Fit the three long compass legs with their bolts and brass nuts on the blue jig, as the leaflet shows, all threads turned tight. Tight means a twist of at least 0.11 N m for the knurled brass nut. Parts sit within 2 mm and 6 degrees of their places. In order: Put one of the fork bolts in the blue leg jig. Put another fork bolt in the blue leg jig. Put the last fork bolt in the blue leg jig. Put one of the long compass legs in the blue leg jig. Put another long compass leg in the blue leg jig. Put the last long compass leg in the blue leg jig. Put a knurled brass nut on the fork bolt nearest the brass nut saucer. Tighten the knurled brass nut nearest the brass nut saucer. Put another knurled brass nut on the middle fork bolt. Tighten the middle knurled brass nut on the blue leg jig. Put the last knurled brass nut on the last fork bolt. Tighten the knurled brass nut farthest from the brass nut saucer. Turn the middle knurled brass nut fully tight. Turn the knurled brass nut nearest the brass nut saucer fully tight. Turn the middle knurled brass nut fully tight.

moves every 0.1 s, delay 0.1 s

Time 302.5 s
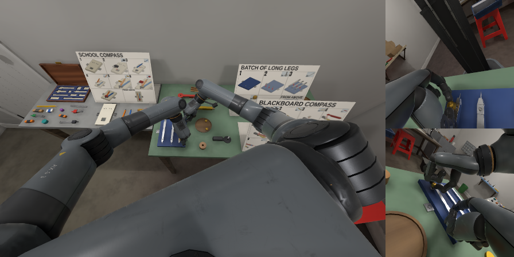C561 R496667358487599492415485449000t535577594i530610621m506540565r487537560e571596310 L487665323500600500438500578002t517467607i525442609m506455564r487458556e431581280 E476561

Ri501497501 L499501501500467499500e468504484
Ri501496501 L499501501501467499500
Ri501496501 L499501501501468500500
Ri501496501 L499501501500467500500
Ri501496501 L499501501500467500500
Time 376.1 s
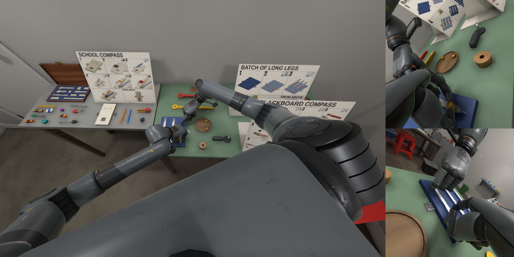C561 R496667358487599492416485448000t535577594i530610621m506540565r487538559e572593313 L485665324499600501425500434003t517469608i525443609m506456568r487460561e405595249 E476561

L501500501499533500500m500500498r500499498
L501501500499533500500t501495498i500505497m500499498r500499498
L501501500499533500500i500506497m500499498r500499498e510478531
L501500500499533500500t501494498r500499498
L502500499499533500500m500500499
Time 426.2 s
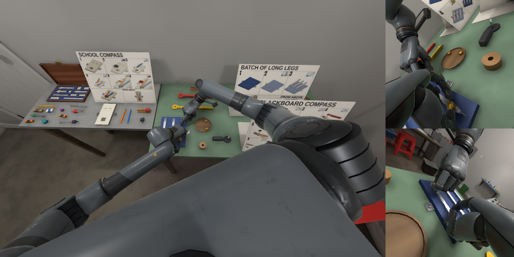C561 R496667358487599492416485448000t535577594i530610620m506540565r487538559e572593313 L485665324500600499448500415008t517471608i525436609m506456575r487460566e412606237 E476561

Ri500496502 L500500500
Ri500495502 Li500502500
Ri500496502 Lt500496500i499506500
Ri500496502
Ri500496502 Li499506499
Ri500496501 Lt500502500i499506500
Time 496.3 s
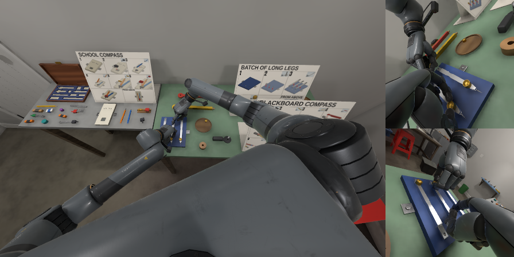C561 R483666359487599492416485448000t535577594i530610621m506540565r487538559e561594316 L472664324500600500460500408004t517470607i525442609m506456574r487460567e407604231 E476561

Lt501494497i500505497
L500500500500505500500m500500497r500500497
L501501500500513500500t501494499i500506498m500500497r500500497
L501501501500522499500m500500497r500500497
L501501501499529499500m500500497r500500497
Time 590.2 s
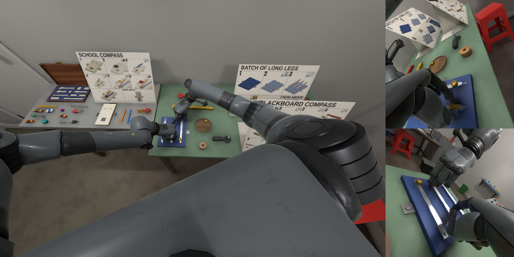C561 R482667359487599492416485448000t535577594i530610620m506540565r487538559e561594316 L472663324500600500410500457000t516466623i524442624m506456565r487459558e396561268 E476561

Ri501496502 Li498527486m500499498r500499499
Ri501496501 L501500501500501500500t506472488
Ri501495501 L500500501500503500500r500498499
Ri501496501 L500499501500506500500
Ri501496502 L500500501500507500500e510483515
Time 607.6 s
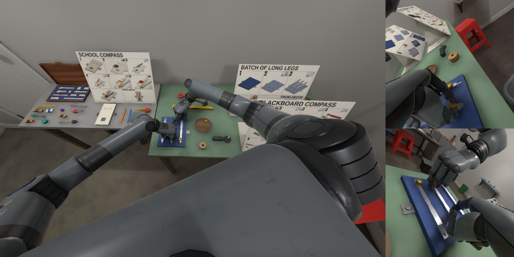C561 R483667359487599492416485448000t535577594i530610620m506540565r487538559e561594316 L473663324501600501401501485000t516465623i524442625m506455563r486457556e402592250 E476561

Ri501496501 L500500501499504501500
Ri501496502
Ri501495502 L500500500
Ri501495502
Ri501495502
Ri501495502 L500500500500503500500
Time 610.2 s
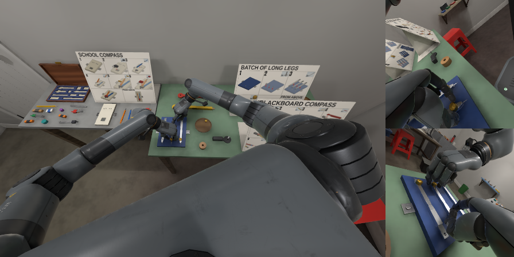C561 R483667359487599492416485448000t535577594i530611620m506540565r487538559e561594316 L473663324500600500400500502010t516472623i525435624m506456568r487459561e404590255 E476561

Ri501495502 L500500501500492500500m500501505r500500504
Ri501495502 L500500501500483500500
Ri501495502 L499500500500474500500
Ri501495501 L499500500500469500500
Ri501495501 L499501500501472500500
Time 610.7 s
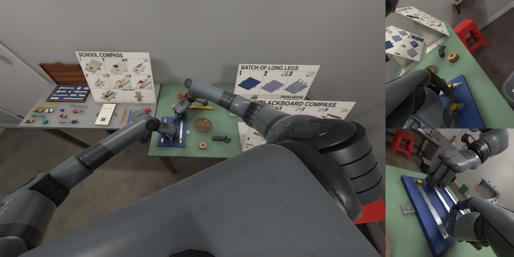C561 R483667359487599492416485448000t535577594i530610621m506540565r487538559e561594316 L473662324500600500402500479010t517472623i525435625m506457575r487460566e402592249 E476561

Ri501495501 L500500500501479500500
Ri501496502 L500500500500488500500
Ri501495502
Ri501495502
Ri501495502
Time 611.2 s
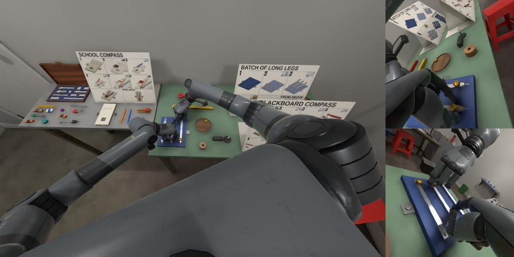C561 R482667359487599492416485448000t535577594i530610621m506540565r487538559e561594316 L472662324500600500414500449010t517472623i525435625m506457575r487460566e402596241 E476561

Ri501495502 Lt500498500i500502500
Ri501495502 L499501500t500495500i500505500
Ri501496502
Ri501496501 L499501500t500496500i500505500
Ri501495501 Lt500501500i500505500
Ri501495501 Lt501495499i500505499
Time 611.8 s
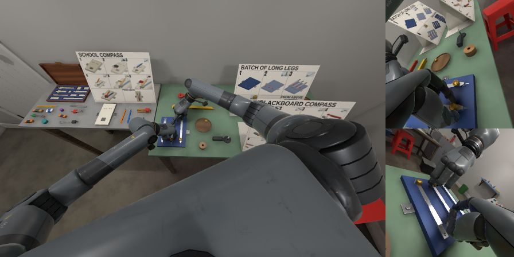C561 R483667359487599492416485448000t535577594i530610621m506540565r487538559e561594316 L472663324500600500414500449004t517468624i525439625m506457575r487460566e402596241 E476561

Ri501496502 Lt502484494i499515493m500500498r500499498
Ri501495502 L499501500500502500500t503473489i498524487m500500497r500500497
Ri501495502 L499501500500505500500t503475490i498524488m500500497r500500497
Ri501495502 L499500501500506500500t505476490m500500497r500500497
Ri501495502 L500500501500507500500t507474489i498526486m500500497r500500497
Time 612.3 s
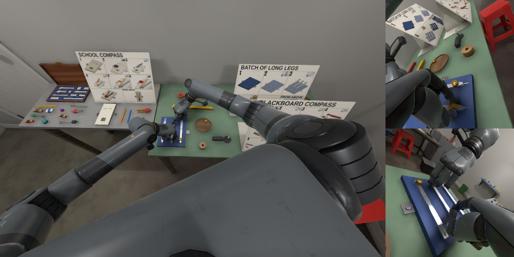C561 R482667359487599492416485448000t535577594i530610621m506540565r487538559e561594316 L472663324500600500411500454000t514464622i524442624m506456571r487460563e401595243 E476561

Ri501495502 L500500501500507500500i498527486m500500497r500500497
Ri501495502 L500500501500506500500t508474489m500500497r500500497
Ri501495501 Lt507477490i498524488m500500497
Ri501495501 L499500500t508473488i498526486m500500497r500499497
Ri501495501 Lm500500497
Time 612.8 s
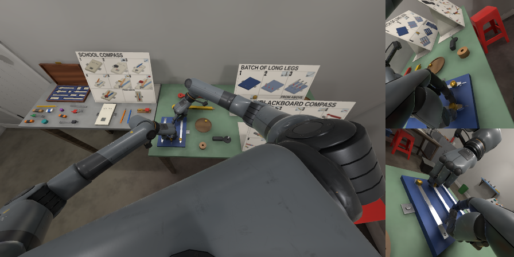C561 R482667359487599492416485448000t535577594i530610621m506540565r487538559e561594316 L472663324500600500408500461000t514465622i524442624m506456567r487460559e401594245 E476561

Ri501495502 Li498527486m500499498
Ri501495502 Lt508474489m500499498r500499499
Ri501494502 L500500500500502501500
Ri501495502 L500500500500504500500
Ri501495502 L500500500500506500500
Ri501495502 L500500500500507500500t507480492i498521490r500499499
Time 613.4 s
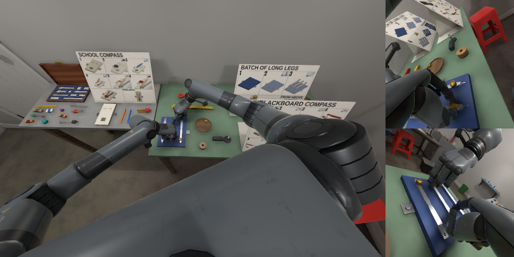C561 R482667359487599492416485448000t535577594i530610620m506540565r487538559e561594316 L472663324500600500407500464000t515465622i524442624m506455563r487458557e401593245 E476561

Ri501495502 L500500500500506500500t506479492i498522490
Ri501495502 L500500500500505500500t506476490i498525487
Ri501495502 Lt505482494i498519492
Ri501495502 Li498520491
Ri501495502 Lt505479492i498523489
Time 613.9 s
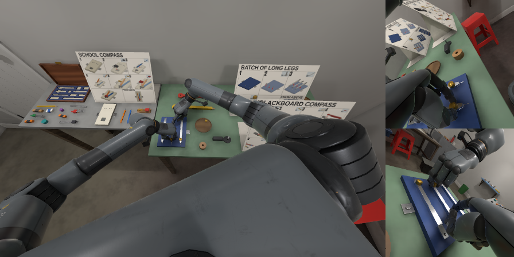C561 R483667359487599492416485448000t535577594i530610621m506540565r487538559e561594316 L472663324500600501404500473000t516465623i525442624m506455563r486457556e401592248 E476561

Ri501495502 Lt506475490i498525487
Ri501495502 Lt506473488i498528485
Ri501495502 L500500500499502500500
Ri501495502 L500500500499505500500r500500501
Ri501495501 L500500500500506500500
Ri501496501 L500500500500506500500
Ri501495501 L500500499500506500500
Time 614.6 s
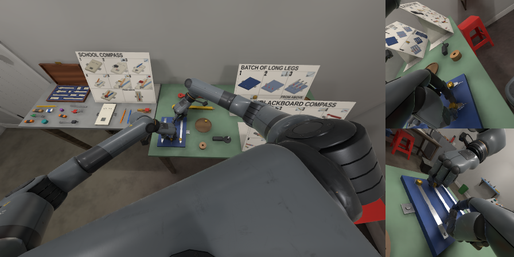C561 R483667359487599492416485448000t535577594i530610620m506540565r487538559e561594316 L472663324500600500402500480000t517465623i525442624m506455563r486457557e402591250 E476561

Ri501495502 L500500499500505500500
Ri501495502 L500500500500503500500
Ri501495502
Ri501495502
Ri501495502
Ri501495502 Lt504479492i498521490
Ri501495502 Lt501493498i499508497
Ri501495502 Lt500501500i500499500
Ri501495502 Lt500501500i500499500
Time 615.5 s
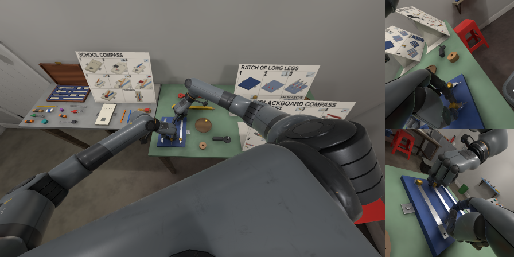C561 R483667359487599492416485448000t535577594i530610621m506540565r487538559e561594316 L473663324500600500401500484001t517466623i525441624m506455563r486457557e402591251 E476561

Ri501495501 Lt500501500i500498500
Ri501495501 Lt500502500i500498500
Ri501495501 Lt500506500i500495500m500500502r500501501
Ri501495502 Lt500507500i500494500m500500506r500501505
Ri501495502 L500500500i500496500r500501505
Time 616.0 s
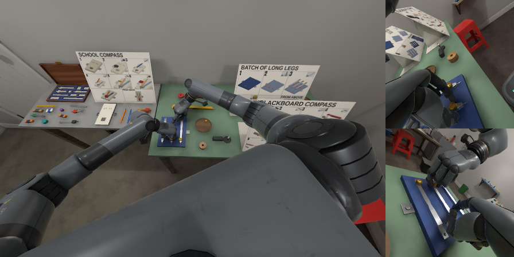C561 R483667359487599492416485448000t535577594i530610620m506540565r487538559e561594316 L472663324500600500401500485010t517472623i525435625m506456566r487458558e402591251 E476561

Ri501495502 Lt500502500m500500506r500501505
Ri501495502 Lm500500505r500501505
Ri501495502 L500496501m500501505r500501504
Ri501495502 L500491501i500499500r500501503
Ri501495502 L500486500
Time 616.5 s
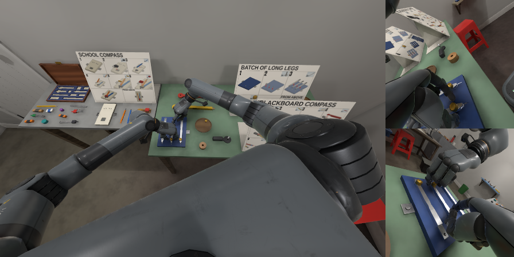C561 R483667359487599492416485448000t535577594i530610621m506540565r487538559e561594316 L472661324500600500401500485013t517474623i525433625m506456574r487459566e402590251 E476561

Ri501495502 L500484500
Ri501495502 L500485500
Ri501495502 L500487501
Ri501495502 L500492501e496494503
Ri501495501
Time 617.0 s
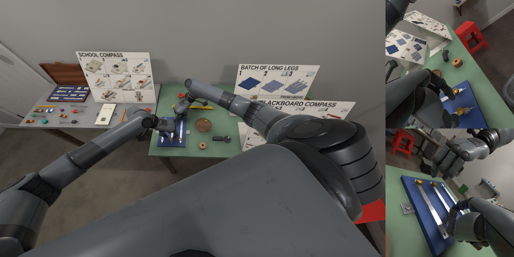C561 R483666359487599492416485448000t535577594i530610621m506540565r487538559e561594316 L472654324500600501401500485013t517474623i525433625m506457575r487460566e399588251 E476561

Ri501496501
Ri501496501
Ri501496502
Ri501495502 Lt500504502i500495502
Ri501495502 Lt500516503i502482503
Ri501495502 Lt501526501i503472501
Ri501495502 Lt501530498i503472498
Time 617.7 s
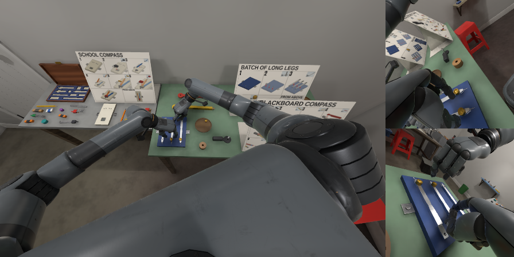C561 R483666359487599492416485448000t535577594i530610621m506540565r487538559e561594316 L472654324500600500401500485030t516484626i526420628m506457575r487460566e399587251 E476561

Ri501495502 Lt500524496i502480496
Ri501495501
Ri501495501
Ri501495501
R501501500i501496502 L501500501t500498500i499507501
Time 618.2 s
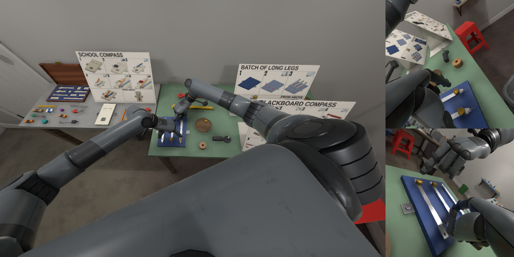C561 R483666359487599492416485448000t535577594i530610620m506540565r487538559e561594316 L472654324500600500401500485070t517513622i529395624m506457575r487460566e399587251 E476561

R501496500i501495502 L505497505504499499500t500492501i499513501
R501490501i501495502 L511495510507497498500t500488502i498515499
R499484503i501497501 L520496515510492496500t500486499i499512493
R497479505500499500500i501503499 L529497517511487494500t500486493i499512487
R495476508499497501500i501504499 L536498516509483492500t500487488i499511487
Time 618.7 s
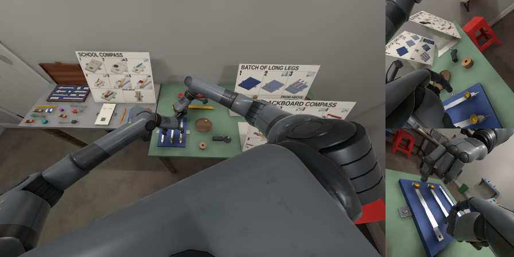C561 R482660360488599493416486447000t535577594i529606622m506540565r487538559e563592317 L481652331505599513404508474042t517495621i527417618m506457575r487460566e402591250 E476561

R493473511499496501500 L542499514505480491500t500489486i499511491
R492473513499496501500i500502499 L546500513502479492500t500490491i499510497
R492474513499496501500 L547500514500480493500t500490495i499506499
R494478510499497501500 L545501519494480495500t500490499i499505500
R496484508499498501500 L541501526489480498500t501497500i500504500
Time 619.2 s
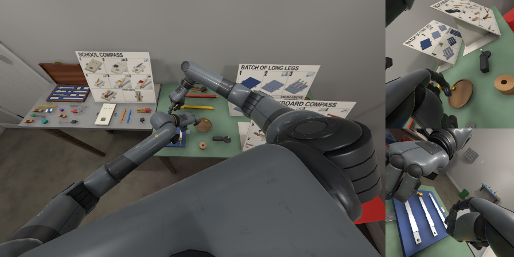C561 R478647366486599490420483442000t535577594i530610620m506540565r487538559e558586322 L505652339512598516421520441018t517478608i526431609m506457575r487460566e423606249 E476561

R498492505 L538504533488480502500t501499500
L536508535490480505500t500500499e558490533
L531513531492482507500t500497500e547481534
L524518524495485507500t500500499i500501499e537477532
L513518515498490505500t500497499i500504498m500500499r500500499e522481522
